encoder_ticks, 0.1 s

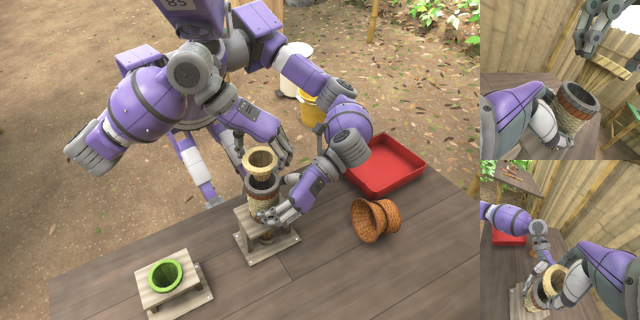R joints 132 43 -59 98 89 -90 18, 539 -116 1083, 0 0 -100, 78 63 0, 67, tips 14 5 125, 21 87 125, 4 89 125, -13 83 122. L joints 102 18 -58 73 114 -60 16, 545 -119 946, -61 -64 -47, -73 69 0, 65, tips 16 -7 125, 21 -88 125, 4 -88 125, -12 -86 122. Torso joints 299. Base. Camera 928 -364 1537, -63 32 -71, 54 83 -10
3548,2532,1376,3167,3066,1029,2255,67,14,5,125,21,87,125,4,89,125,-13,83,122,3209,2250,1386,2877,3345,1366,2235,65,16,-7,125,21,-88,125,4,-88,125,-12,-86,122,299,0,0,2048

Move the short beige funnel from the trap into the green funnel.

3552,2529,1378,3163,3067,1023,2255,53,14,42,119,20,65,123,4,76,123,-12,77,121,3209,2251,1385,2877,3345,1365,2236,51,16,-45,117,21,-67,124,4,-74,123,-13,-81,122,299,0,0,2048
